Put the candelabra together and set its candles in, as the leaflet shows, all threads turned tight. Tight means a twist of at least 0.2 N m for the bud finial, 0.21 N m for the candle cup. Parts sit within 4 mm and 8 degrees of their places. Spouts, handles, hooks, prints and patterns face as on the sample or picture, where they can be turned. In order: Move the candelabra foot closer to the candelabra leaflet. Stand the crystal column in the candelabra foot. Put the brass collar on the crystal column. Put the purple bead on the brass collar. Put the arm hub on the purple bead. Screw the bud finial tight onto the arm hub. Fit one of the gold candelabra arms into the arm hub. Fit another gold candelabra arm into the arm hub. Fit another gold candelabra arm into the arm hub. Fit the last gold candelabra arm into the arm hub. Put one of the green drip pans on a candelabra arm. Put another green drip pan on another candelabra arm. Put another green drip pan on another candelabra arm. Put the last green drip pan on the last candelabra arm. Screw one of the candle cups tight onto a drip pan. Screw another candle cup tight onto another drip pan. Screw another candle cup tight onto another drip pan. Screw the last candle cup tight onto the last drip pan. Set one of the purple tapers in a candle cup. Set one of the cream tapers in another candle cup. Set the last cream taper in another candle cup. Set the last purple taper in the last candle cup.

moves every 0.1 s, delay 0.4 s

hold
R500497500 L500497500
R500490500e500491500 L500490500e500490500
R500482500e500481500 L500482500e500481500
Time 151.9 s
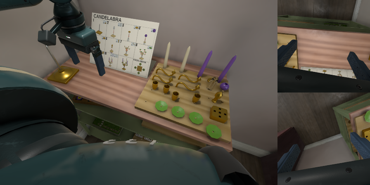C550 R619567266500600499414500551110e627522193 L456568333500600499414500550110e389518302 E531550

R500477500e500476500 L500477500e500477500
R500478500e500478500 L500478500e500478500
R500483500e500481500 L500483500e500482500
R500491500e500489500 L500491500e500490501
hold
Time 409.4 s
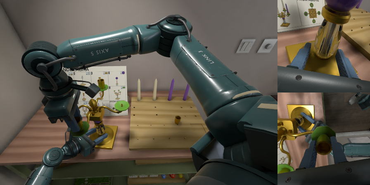C537 R451580311500600504518503402030e521520337 L457630342558532575579501438055e422609225 E465537

R500501501500561502500
R500501502499561502500
R500500502499561502500e500489496
R500501501500561502500
R500501501500561502500
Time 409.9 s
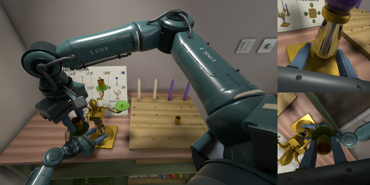C537 R451580311500600504452503412030e521517336 L457630342558532575579501438055e422609225 E465537

R500501501500561501500e499488494
R500500501500561501500
R500501501500561502500
R500500501500562502500e500487494
R501500501500561502500
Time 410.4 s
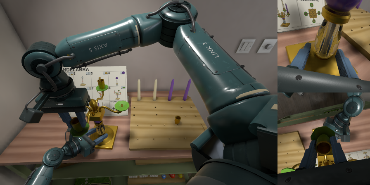C537 R452580312500600504400500505030e521513334 L457630342558532575579501438055e422609225 E465537

R500501501500561502500
R500501501500561501500e497485490
R500501501500562501500
R500501500500561502500
R500501500500561502500
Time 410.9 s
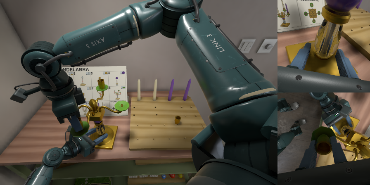C537 R452580311500600503460497592030e521506331 L457630342558532575579501438055e422609225 E465537

R500501500499561502500e496484486
R499501500499561502500
R499501500499561501500
R500501501499561501500
R500501501499561502500
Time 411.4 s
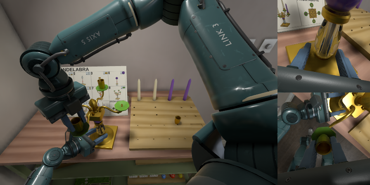C537 R452580311500600504556497583030e519498326 L457630342558532575579501438055e422609225 E465537

R500501500500561502500e493483479
R499501501500561502500
R499501501499561502500
R500500501499562502500
R500501501500557501500
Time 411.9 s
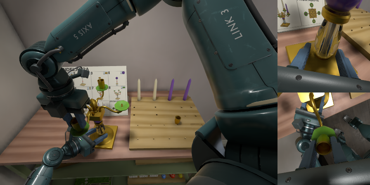C537 R452580311500600503597501475030e517490317 L457630342558532575579501438055e422609225 E465537

R500501501500536501500
R500501501500513500500
R500500501
hold
R500501501500500500513
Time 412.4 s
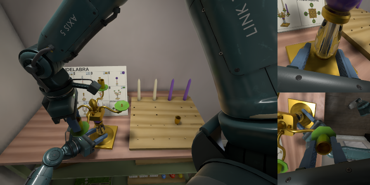C537 R451580311500600503526503403030e512482304 L457630342558532575579501438055e422609225 E465537

hold
hold
hold
R499500500499496500500
R499500500499476499500
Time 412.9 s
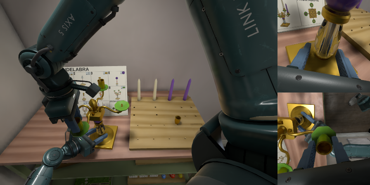C537 R452580311500600503521503402040e512481303 L457630342558532575579501438055e422609225 E465537

R500500500500453499500
R500500500500442499500e512516530
R500501500500440498500
R500501501500440498500
R500500501500440498500
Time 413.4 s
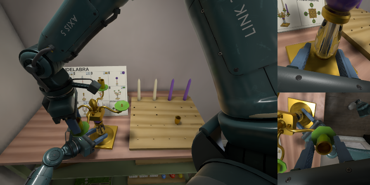C537 R451580311500600502534502406043e512482305 L457630342558532575579501438055e422609225 E465537

R500500501500441499500
R500500501500441499500
R500501500500440498500
R500501500500440498500
R500500501500440498500
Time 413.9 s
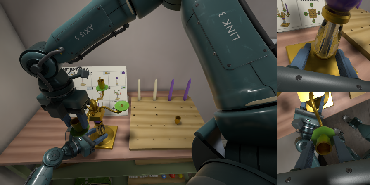C537 R452580311501600502600499497043e517491319 L457630342558532575579501438055e422609225 E465537

R500500501500440499500
R500501501500440499500e502513509
R500501501500440498500
R500500501500440498500
R499500501500440498500
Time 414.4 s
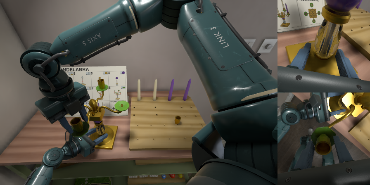C537 R452580311501600503548497588043e520500327 L457630342558532575579501438055e422609225 E465537

R499500500500440498500e501511506
R499501500500440498500
R500501501500440498500
R500501501500440498500e502510505
R500500501500440498500
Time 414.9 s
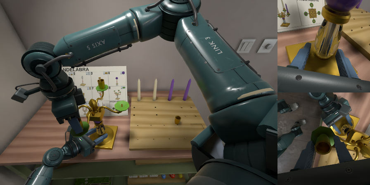C537 R452580312501600504444497583043e521508332 L457630342558532575579501438055e422609225 E465537

R499500500500440498500
R499501500500440498500e500510504
R499500501500440498500
R500500500500440498500
R500500500500444498460e501508503
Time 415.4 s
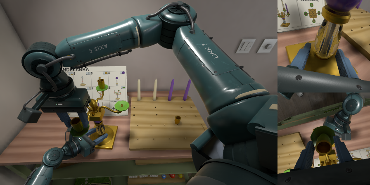C537 R452580312500600504401501488043e521514335 L457630342558532575579501438055e422609225 E465537

R500501500500464499460
R500501501500486499460
R499501501500498500467
R499500501500500500500
hold
